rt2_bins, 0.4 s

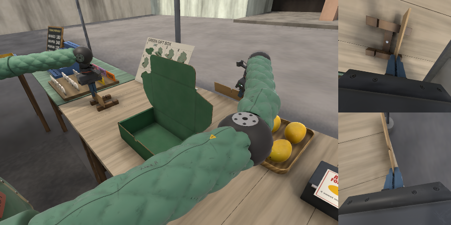R 1111 -53 61, 21 36 -91, 98 -8 19, 2. L 577 501 68, 0 0 -100, -100 -2 0, 2. Base. Camera 298 -484 513, 53 66 -53, 76 -65 -5

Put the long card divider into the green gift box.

0 105 113 179 127 132 130 255 126 120 167 128 128 184 254 128 128 128
